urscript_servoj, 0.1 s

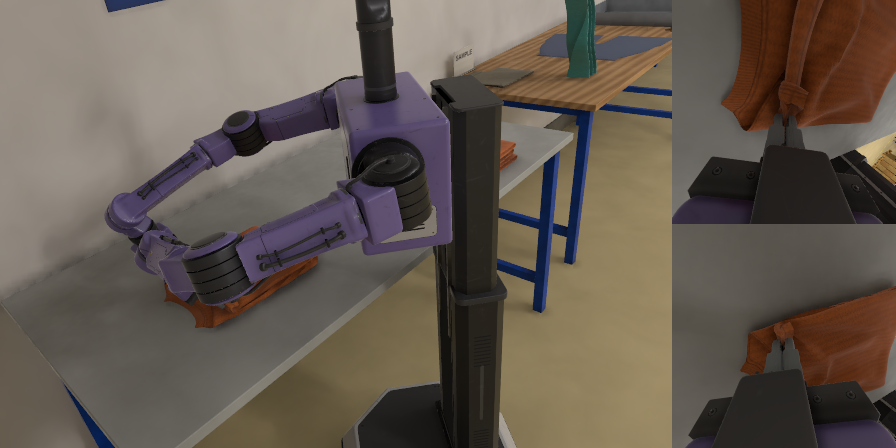R joints 83 10 73 43 -47 -113 121, 589 -161 847, -26 -22 -94, -73 -60 34, 5. L joints 84 20 74 79 -40 -81 23, 458 -1 846, -35 -30 -89, -68 -57 46, 6. Torso joints 764. Base. Camera 172 967 1557, 0 -87 -50, -99 8 -13
servoj([1.4534, 0.1702, 1.2816, 0.7541, -0.8145, -1.9755, 2.1125]) # right
rq_move(242) # right
servoj([1.4589, 0.3570, 1.2943, 1.3847, -0.7018, -1.4174, 0.3999]) # left
rq_move(238) # left
set_torso([0.764])
set_base([0.000, 0.000, 0.0000])

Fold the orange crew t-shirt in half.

servoj([1.4489, 0.1595, 1.2835, 0.7308, -0.8054, -1.9871, 2.1050]) # right
rq_move(214) # right
rq_move(239) # left
set_base([0.000, 0.000, 0.0001])
